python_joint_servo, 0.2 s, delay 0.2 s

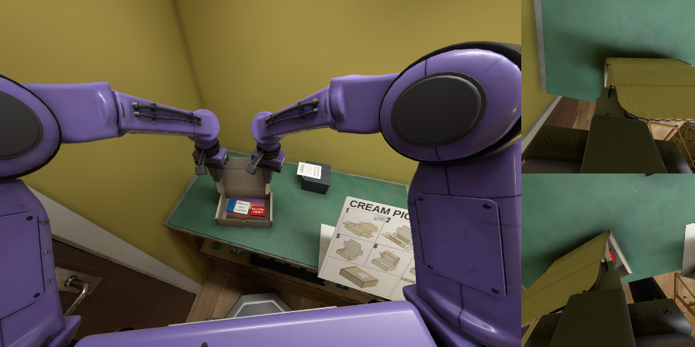R joints 144 -8 23 93 6 -60 73, 502 -65 1038, -1 -2 -100, -45 -89 2, 2. L joints 141 0 21 92 1 -61 26, 526 113 1037, -1 -1 -100, -30 -95 1, 2. Torso joints 805. Base. Head -5 50. Camera 127 -6 1517, 64 -6 -77, -9 -100 0
right.servo_j([2.511, -0.136, 0.409, 1.632, 0.098, -1.055, 1.277])
right.gripper.move(0.002)
left.servo_j([2.460, 0.002, 0.371, 1.606, 0.011, -1.071, 0.450])
left.gripper.move(0.002)
torso.move(0.805)
base.move(0.000, 0.000, 0.000)
head.move(-0.087, 0.873)

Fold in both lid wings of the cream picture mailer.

right.servo_j([2.481, 0.019, 0.483, 1.684, -0.090, -1.055, 0.826])
right.gripper.move(0.003)
left.servo_j([2.439, 0.053, 0.401, 1.599, -0.053, -1.092, 0.283])
left.gripper.move(0.003)
